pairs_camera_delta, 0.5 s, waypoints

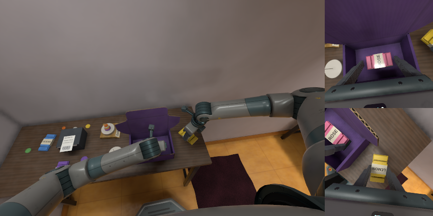R 152 156 823, -10 54 83, 73 -53 43, 55. L -61 213 795, -6 23 97, 99 -10 9, 116. Base. Camera 805, 0 -63 -78

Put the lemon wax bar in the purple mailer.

R: position x=-115 y=+12 z=-82 rotation rx=-0.5 ry=+13.4 rz=+16.0 grip=-3 | L: position x=-79 y=-76 z=-100 rotation rx=-4.7 ry=+25.7 rz=+31.2 grip=-58 | base forward=+0 left=+0 turn_left=+0.0
